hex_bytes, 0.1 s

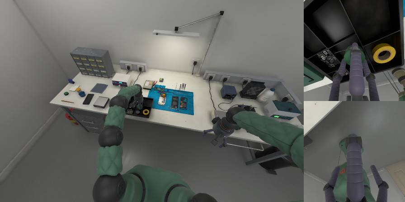R 365 660 259, 0 100 0, 98 0 -20, 102. L -122 914 682, 0 100 0, 98 0 -20, 51. Camera 956, 0 77 63, 100 0 0

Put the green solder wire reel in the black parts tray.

8008008008008008000017FF80081A80080080066F
